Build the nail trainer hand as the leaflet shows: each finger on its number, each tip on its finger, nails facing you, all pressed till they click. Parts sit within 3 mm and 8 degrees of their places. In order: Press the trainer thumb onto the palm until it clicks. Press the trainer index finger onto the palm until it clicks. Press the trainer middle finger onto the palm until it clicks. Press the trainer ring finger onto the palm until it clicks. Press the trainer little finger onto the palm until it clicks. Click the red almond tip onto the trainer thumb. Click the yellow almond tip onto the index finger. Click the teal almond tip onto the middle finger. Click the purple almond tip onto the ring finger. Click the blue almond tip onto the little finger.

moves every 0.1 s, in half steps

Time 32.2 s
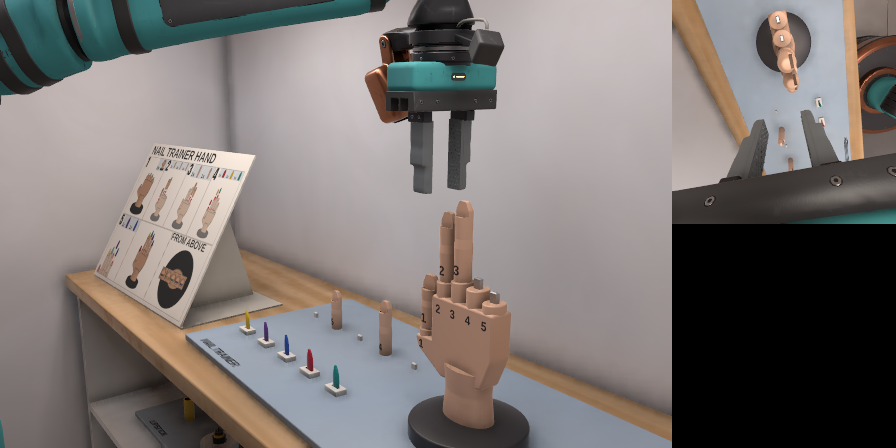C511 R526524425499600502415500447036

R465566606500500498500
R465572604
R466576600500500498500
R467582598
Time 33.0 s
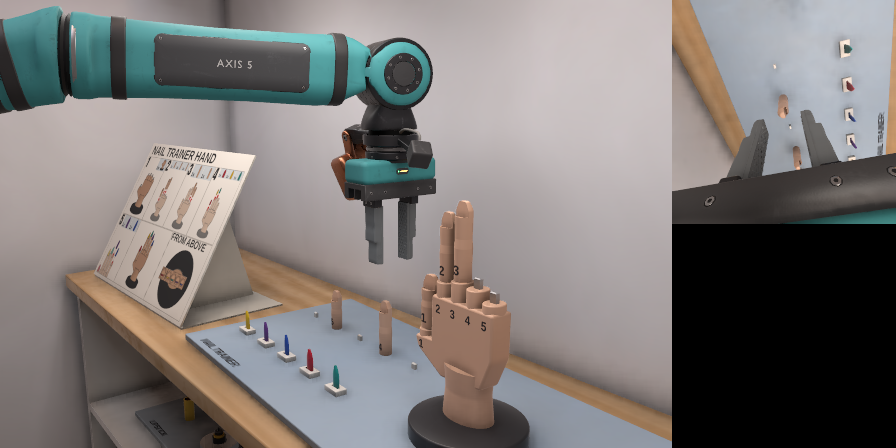C511 R515554461500600499415499447036

R489566527
R494548511
R496526503
R498510500
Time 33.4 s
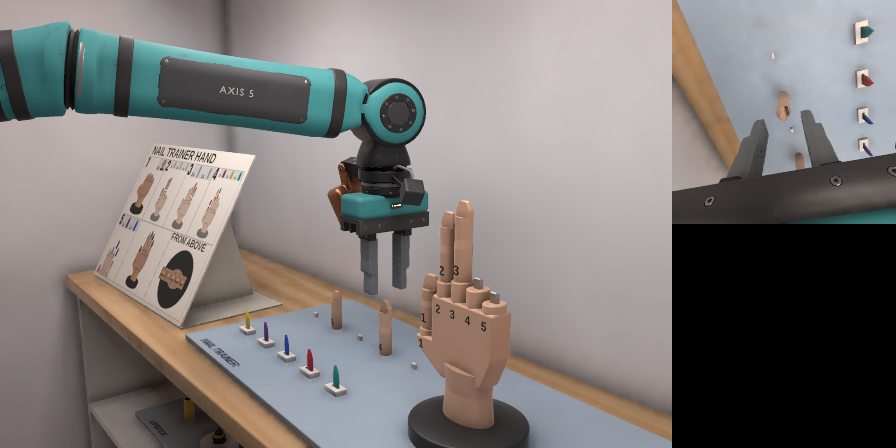C511 R514563464500600500415499447036

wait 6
R498498498
hold
hold
R500514498
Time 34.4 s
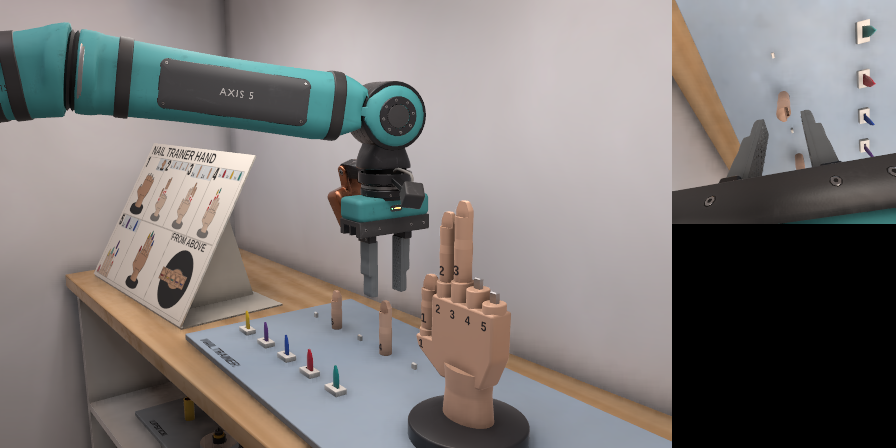C511 R514564464500600500415500447036

R500532498
R498544498
R498544498
R498532500
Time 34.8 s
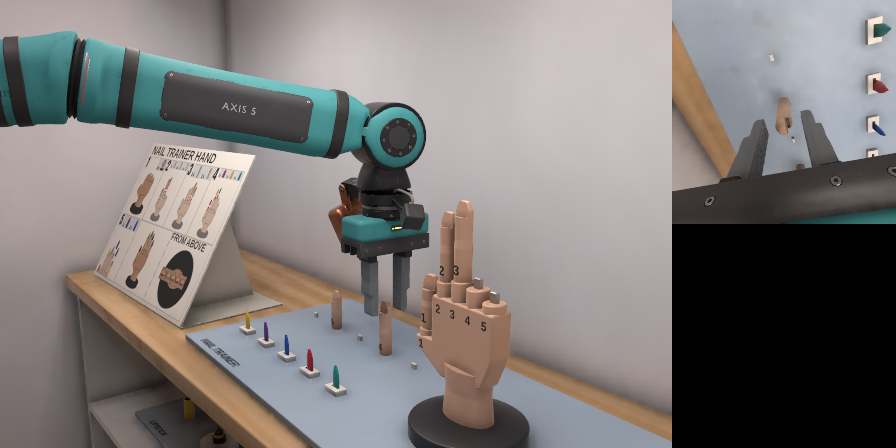C511 R514572464500600500415500447036

R498522500
R498512500
R498504498
hold
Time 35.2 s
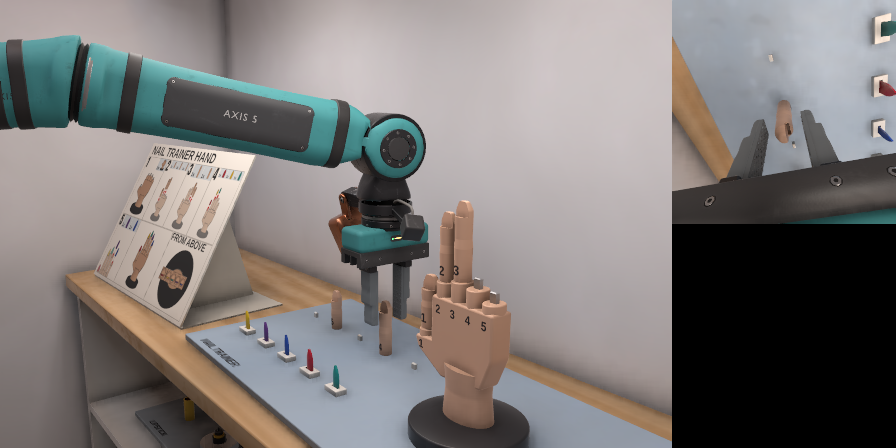C511 R514574464500600500415500447036

R498496498500500500464
hold
hold
hold
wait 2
